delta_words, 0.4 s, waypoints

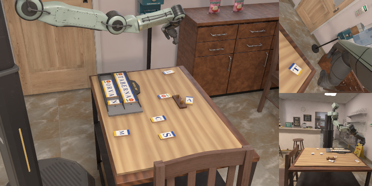R 204 715 1769, 29 94 17, -42 -4 91, 32, tips 22 21 130, 21 91 132, 8 53 90, -13 48 79. Base. Camera 944, 1 52 85, 100 -1 0

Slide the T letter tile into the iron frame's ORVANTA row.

R down 90 close 1t500500500i500500500m500500500r500500499 B500500500
